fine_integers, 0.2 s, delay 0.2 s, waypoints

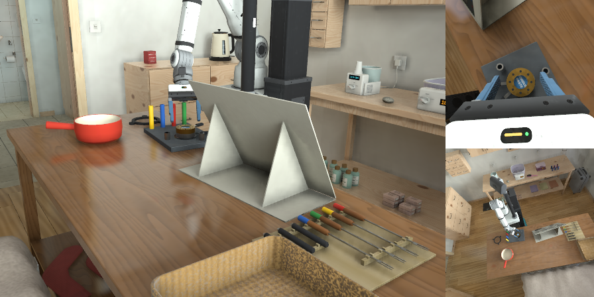R -41 420 89, -45 27 -85, 52 85 0, 84. Base. Camera -1220 1269 449, 72 -62 -31, -65 -76 1
-4146,41989,8869,-7093,-25048,-1948,8383,0,0,0

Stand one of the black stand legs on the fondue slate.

-4160,42003,8850,-7071,-25144,-2061,8383,-2,0,0
